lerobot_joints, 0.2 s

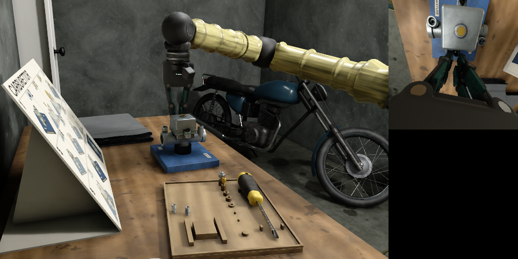R joints 105 55 89 105 101 98 -44, 719 -283 928, 1 0 -100, 100 8 1, 12. Torso joints 448. Camera 746 655 1164, -8 -96 -28, -100 8 1
{"j1.pos": 104.7, "j2.pos": 55.0, "j3.pos": 89.4, "j4.pos": 104.8, "j5.pos": 100.7, "j6.pos": 98.3, "j7.pos": -44.1, "grip.pos": 11, "t1.pos": 447.9}

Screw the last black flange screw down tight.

{"j1.pos": 104.2, "j2.pos": 53.9, "j3.pos": 89.6, "j4.pos": 103.4, "j5.pos": 100.5, "j6.pos": 98.6, "j7.pos": -69.5, "grip.pos": 11, "t1.pos": 447.9}
